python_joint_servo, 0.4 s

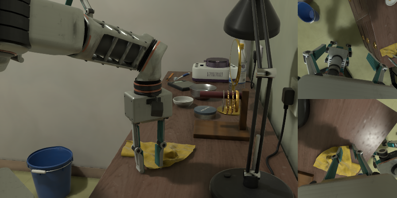R joints 54 110 -52 121 123 -86 147, 374 -585 20, 1 -1 -100, -96 29 -1, 37. L joints 143 -3 -92 73 -94 120 -144, 488 -78 304, 0 0 -100, 0 -100 0, 144. Torso joints 173. Camera -82 -1108 397, 63 72 -30, 75 -66 -1
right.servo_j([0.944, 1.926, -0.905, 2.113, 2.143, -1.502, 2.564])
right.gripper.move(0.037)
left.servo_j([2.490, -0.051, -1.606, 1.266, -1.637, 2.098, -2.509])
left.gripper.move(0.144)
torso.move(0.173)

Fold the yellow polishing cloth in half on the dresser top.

right.servo_j([0.946, 1.871, -0.898, 2.062, 2.144, -1.537, 2.569])
right.gripper.move(0.006)
left.servo_j([2.490, -0.053, -1.608, 1.262, -1.638, 2.098, -2.512])
